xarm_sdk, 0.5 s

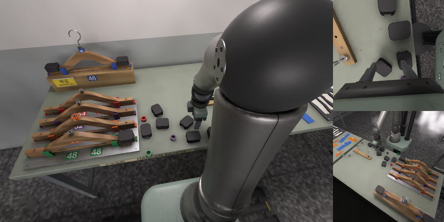R 363 -56 72, 0 -2 -100, -99 15 0, 68. Base. Camera 7 138 627, 61 -10 -79, -16 -99 0
arm.set_servo_cartesian([363.0, -55.5, 71.6, -180.0, -1.2, -98.8])
arm.set_gripper_position(529)
base.move(0.0, 0.0, 0.0)

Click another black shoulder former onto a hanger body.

arm.set_servo_cartesian([335.1, -187.0, 62.3, -180.0, -0.4, -102.2])
